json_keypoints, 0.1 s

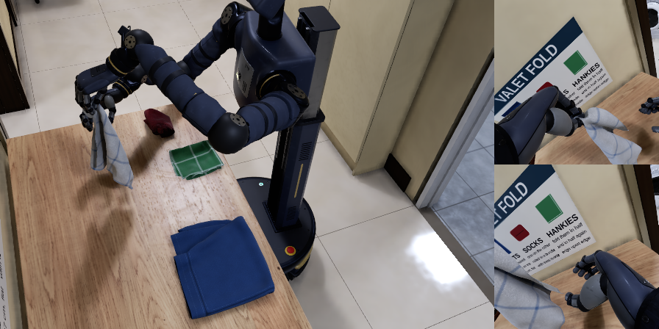R 592 11 1001, 24 91 -34, 97 -25 0, 42, tips 15 18 124, 21 75 125, 4 75 125, -13 76 122, -27 78 109. L 593 148 1198, 18 0 -98, -98 1 -18, 0, tips 13 -40 124, 22 -49 125, 2 -49 126, -12 -47 121, -27 -48 109. Base. Camera 552 1165 2046, -25 -62 -74, -95 31 6
{"right": {"points": [564.0, -98.3, 1041.4, 562.4, 18.6, 1000.4, 622.3, 3.1, 1000.6], "thumb": [15.3, 18.4, 124.2], "index": [20.8, 75.2, 125.4], "middle": [4.2, 75.3, 125.3], "ring": [-12.5, 75.8, 121.5], "little": [-27.3, 78.0, 108.9]}, "left": {"points": [571.3, 147.3, 1315.9, 583.1, 147.6, 1196.1, 602.7, 147.4, 1199.7], "thumb": [12.9, -40.3, 124.0], "index": [22.4, -49.1, 125.3], "middle": [1.7, -49.1, 125.6], "ring": [-12.4, -46.6, 121.5], "little": [-27.2, -48.5, 109.3]}, "base": [0.0, 0.0, 0.000]}

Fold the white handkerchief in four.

{"right": {"points": [563.9, -98.4, 1041.4, 562.3, 18.6, 1000.4, 622.5, 3.0, 1000.6], "thumb": [15.4, 17.6, 124.2], "index": [20.8, 75.3, 125.4], "middle": [4.1, 75.0, 125.3], "ring": [-12.5, 75.6, 121.5], "little": [-27.2, 77.9, 108.9]}, "left": {"thumb": [19.6, -71.8, 108.5], "index": [18.2, -29.2, 116.0], "middle": [4.5, -39.3, 121.0], "little": [-27.1, -48.5, 109.3]}}
